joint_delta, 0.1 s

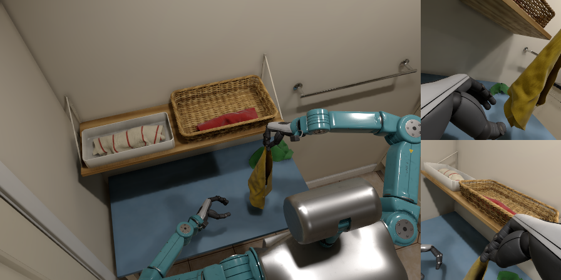R joints 122 35 -92 110 93 -57 71, 447 -3 457, -14 40 -90, 94 33 0, 0, tips 9 48 122, 19 34 118, 2 54 129. L joints 15 70 -44 117 137 -13 -12, 385 167 181, -9 -90 -43, -99 10 0, 37, tips 15 -21 124, 21 -73 125, 4 -73 125. Torso joints 353. Base. Camera -164 346 1386, 60 -14 -79, -27 -96 -3

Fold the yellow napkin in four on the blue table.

Rt512531482i499490494m503479489 L500500500500500500500499t500500500i500500500m500500500 B500500500
